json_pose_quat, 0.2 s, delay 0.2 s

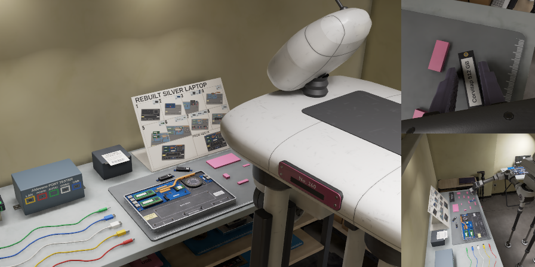R 620 -563 25, 22 -53 -82, -92 -39 0, 29. Base. Camera -446 740 962, 73 -53 -44, -59 -81 0
{"arm": {"position": [0.620, -0.563, 0.025], "rotation": [0.168, 0.793, -0.528, 0.253], "gripper": 0.029}, "base": [0.000, 0.000, 0.000]}

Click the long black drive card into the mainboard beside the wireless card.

{"arm": {"position": [0.620, -0.563, 0.020], "rotation": [0.167, 0.793, -0.528, 0.252]}}
